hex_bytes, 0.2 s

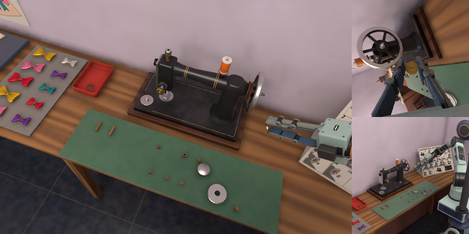R 322 586 358, -65 52 56, 43 85 -29, 29. Base. Camera 750, 5 84 54, 100 -6 0

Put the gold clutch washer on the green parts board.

72E85F7FA7237E064CFFC800800800
